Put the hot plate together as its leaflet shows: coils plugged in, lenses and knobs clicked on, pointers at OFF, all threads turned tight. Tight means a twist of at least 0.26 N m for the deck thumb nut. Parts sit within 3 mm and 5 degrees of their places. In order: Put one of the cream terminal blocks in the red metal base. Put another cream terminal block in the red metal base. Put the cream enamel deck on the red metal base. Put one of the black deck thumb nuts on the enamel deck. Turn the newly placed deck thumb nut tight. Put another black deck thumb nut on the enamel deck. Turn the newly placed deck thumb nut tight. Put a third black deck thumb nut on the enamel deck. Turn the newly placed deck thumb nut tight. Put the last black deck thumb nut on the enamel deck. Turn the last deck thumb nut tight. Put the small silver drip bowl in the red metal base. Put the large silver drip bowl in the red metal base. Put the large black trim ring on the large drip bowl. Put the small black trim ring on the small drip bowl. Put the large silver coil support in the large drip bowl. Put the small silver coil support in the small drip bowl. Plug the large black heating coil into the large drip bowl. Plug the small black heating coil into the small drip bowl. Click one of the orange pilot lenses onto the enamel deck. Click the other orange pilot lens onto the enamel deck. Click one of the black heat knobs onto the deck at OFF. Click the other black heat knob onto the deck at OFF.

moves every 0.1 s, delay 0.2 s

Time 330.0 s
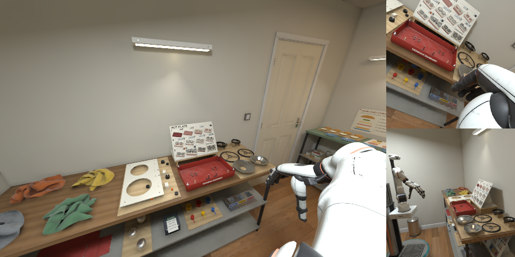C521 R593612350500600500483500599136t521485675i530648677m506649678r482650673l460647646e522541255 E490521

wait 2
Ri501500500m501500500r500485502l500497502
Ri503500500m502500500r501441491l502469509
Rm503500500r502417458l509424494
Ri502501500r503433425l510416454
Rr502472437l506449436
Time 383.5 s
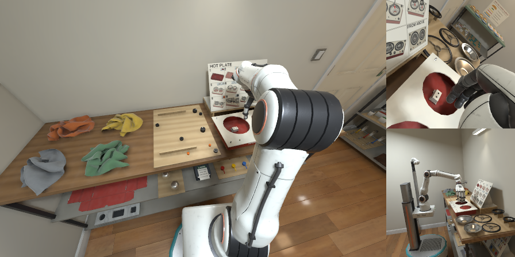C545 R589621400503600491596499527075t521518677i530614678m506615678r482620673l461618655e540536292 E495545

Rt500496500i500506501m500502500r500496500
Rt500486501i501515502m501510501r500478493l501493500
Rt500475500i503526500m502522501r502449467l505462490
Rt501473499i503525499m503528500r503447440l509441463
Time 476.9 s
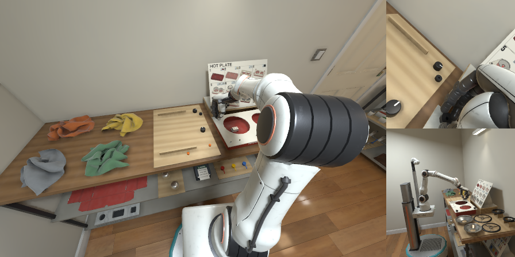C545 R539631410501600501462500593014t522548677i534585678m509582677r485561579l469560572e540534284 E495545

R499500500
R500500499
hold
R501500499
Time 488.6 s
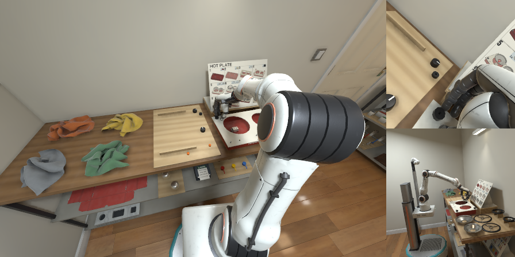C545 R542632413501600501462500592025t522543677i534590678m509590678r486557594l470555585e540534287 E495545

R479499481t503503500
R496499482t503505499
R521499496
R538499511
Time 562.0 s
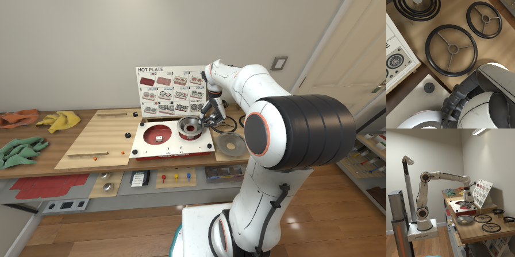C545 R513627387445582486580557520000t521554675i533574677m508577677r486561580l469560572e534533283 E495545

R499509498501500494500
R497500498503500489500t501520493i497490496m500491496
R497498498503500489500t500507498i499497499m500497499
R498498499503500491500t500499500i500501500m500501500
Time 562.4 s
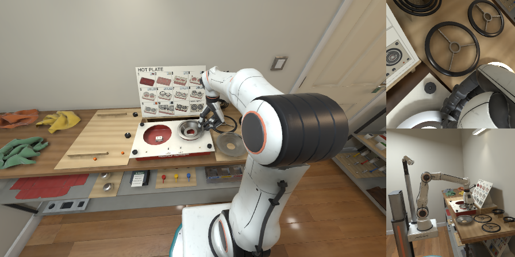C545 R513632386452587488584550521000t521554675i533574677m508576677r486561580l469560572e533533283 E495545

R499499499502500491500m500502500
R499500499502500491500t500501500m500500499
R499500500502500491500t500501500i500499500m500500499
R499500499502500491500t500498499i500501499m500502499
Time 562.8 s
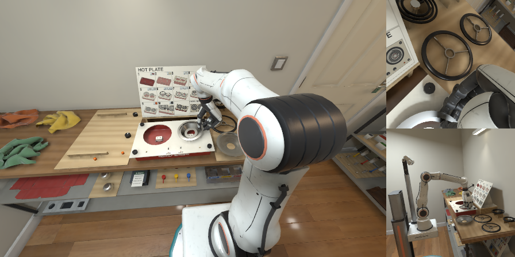C545 R513632387465593491590536523005t521552676i534577678m508579677r486561580l469560572e531533283 E495545

R499500499502500491500i500502499
R499500499502500491500t500498499i500502499m499502500
R499500499502500492500t501496501i500507500m500505501r500500504l501498504
R499501499502500492500t501496501i500508500r500499506l500498504
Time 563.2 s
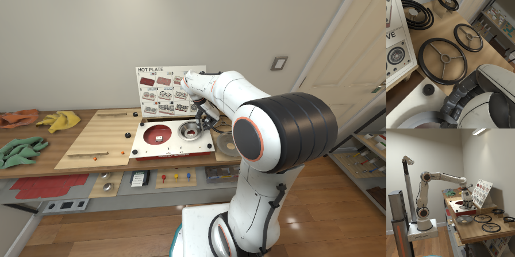C545 R513632387478597494594523524010t521549675i534580677m508581677r486561580l469560572e529533283 E495545

R499501499502500492500i500508501m501503501r500495507l501497508
R499501499502500493500t500496501i500510501m501505500r500498507l500499505
R500501499i500510501m501506500r500501505l500500504
Ri500509501r500501505l501500502
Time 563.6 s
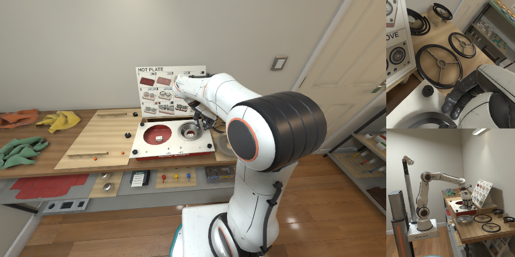C545 R513632387489599498596511524020t521545676i533587677m508586678r486557588l469556580e527534284 E495545

Rl501500502
Ri501505502l501500502
Ri501504502m500500501r500499501l500500502
Rr500499501l500499502
R501500499499499500500i501503502m500499500
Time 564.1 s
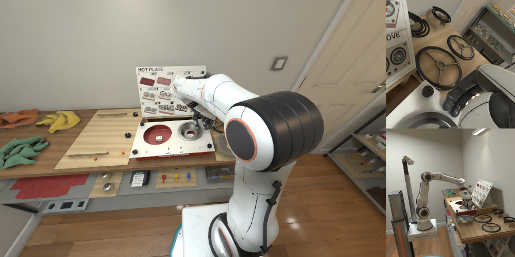C545 R513632387490599498596510525027t521543677i533592678m509591678r486558593l469557583e527534284 E495545

R500492501499496500500l501499501
R499485504500491500500
R496486509500481501500i500498499
R493494513500472501500i500496499
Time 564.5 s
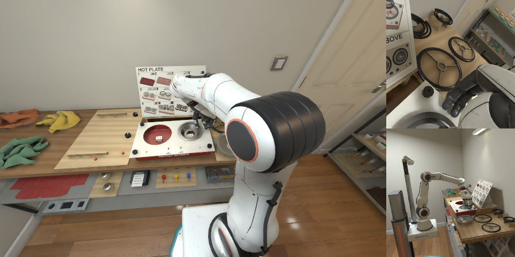C545 R512629388491600497595510531028t521543677i534595679m509590678r486557594l470555585e528534283 E495545

R492498515500469500500
R492500514501471500500
R494507509501479501500
R497512504501488501500
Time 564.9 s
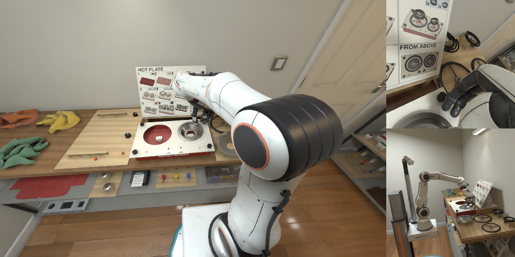C545 R509627394494599492573510568026t521543677i534591678m509590678r486557594l470555585e529533280 E495545

R498510500
R497504496
R496501495
R497500495
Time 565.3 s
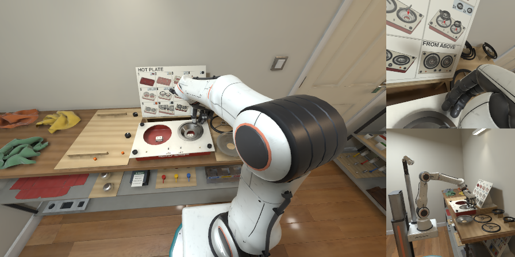C545 R507631395494599491565510575026t521543677i534591678m509589678r486557594l470555585e530533280 E495545

R497500495
R498499495
R501493496500503500500
R504488497500508500500
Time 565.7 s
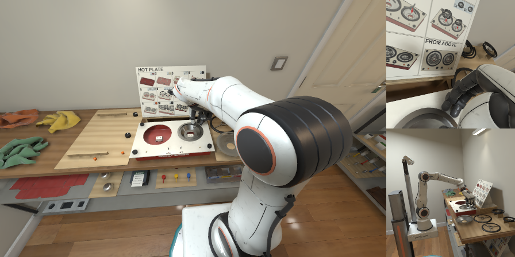C545 R506631393494600492565510575026t521543677i534591678m509590678r486557594l470555585e530532278 E495545

R508489494500516501500
R511494491500523500500
R512496490500527500500
R512497490499527500500
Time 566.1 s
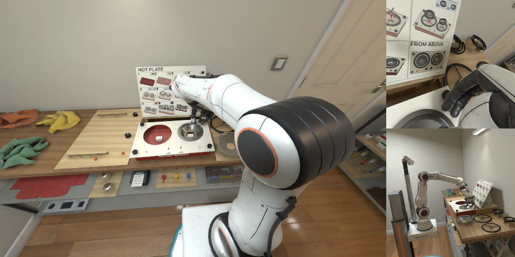C545 R508628391492599494577510562026t521543677i534591678m509590678r486557594l470555585e530532278 E495545

R510497491499523500500
R508497493499518499500
R505498496499510499500
hold
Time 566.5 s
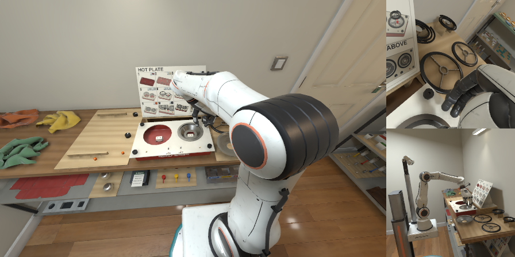C545 R513626387490599498596510527026t521543677i534591678m509590678r486557594l470555585e528533282 E495545

hold
hold
R501488499
R504477498499500501500t500502500i500497500m500498500
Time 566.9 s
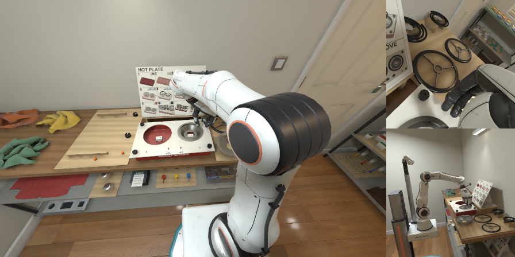C545 R513626387490600498596510525026t521543677i534591678m509590678r486557594l470555585e528533283 E495545

R519474495499500504500t500504499i499496499m500498499r500500499l500500499
R535479492498500508500t500502500i500498500m500499500r499500500l500501500
R548486490497500511500l500500501
R553493489497500511500l500500501
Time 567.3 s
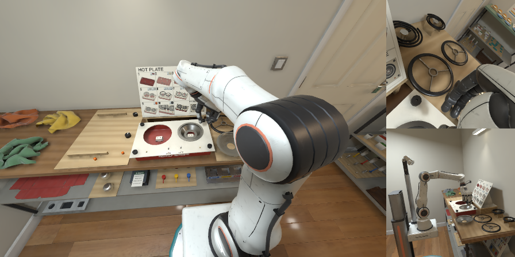C545 R520617385484599496596516524021t521545676i533587678m509588677r486557594l470556584e532532277 E495545

R554498488498500510500
R554499488498500509500r501500500
R554500488497500509500
R553501488497501509500
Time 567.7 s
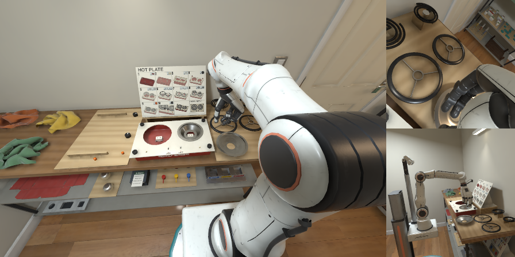C545 R540615381469595492592532524022t521545677i534588678m509589678r485557594l469556585e535531271 E495545

R552507489498501509500
R551513489498500508500
R546523490498500508500
R538531491498500507500
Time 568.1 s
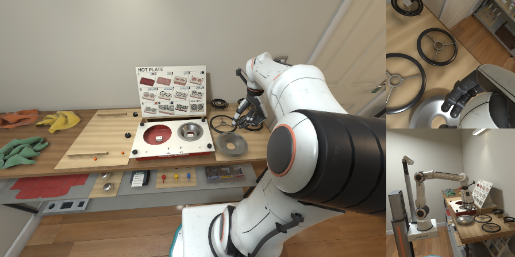C545 R565618375453588488585548522022t521545677i534588678m509589678r486557594l469556585e538531272 E495545

R528532493498500505500
R519525495499501503500
R509513497
R502504499
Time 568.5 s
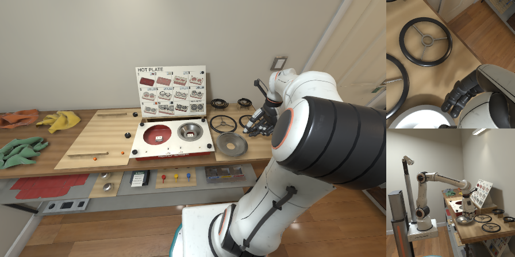C545 R578630372444582486579558520022t521545677i534588678m509589678r486557594l469556585e544533279 E495545

hold
hold
hold
hold
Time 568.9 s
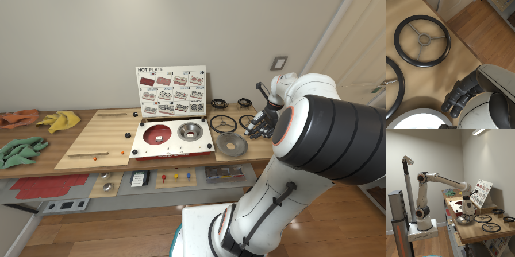C545 R578631372445582486580557520022t521545677i534588678m509589678r486557594l469556585e544533280 E495545

R499499499
R498499499
hold
hold
hold
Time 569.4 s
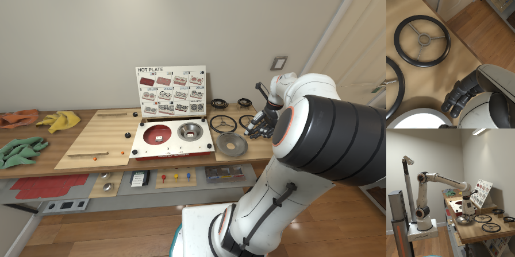C545 R578631372445582486580557520022t521545677i534588678m509589678r486557594l469556585e544533279 E495545

R500510500
R501520500500499500500
R500524499
R498523498
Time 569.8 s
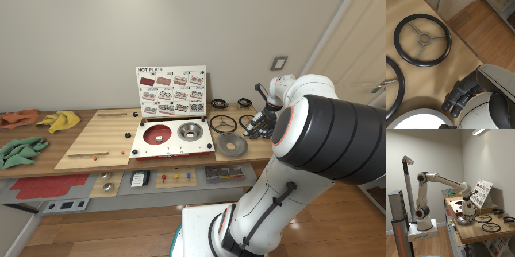C545 R578636372445582485580557520022t521545677i534588678m509589678r486557594l469556585e544533281 E495545

R494521497
R492515497
R494508498
hold
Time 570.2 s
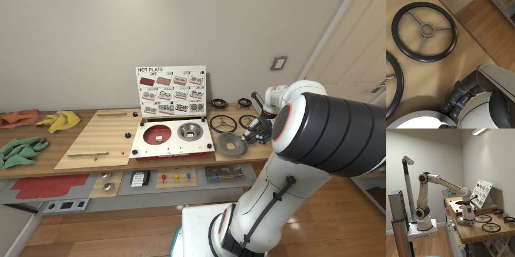C545 R576645371445582485579557520022t521545677i534588678m509589678r486557594l469556585e545534282 E495545

hold
Rt500503500i500496499m500498500
Rt500505500i500493499m500496500
Rt500505500i500494500m500496500
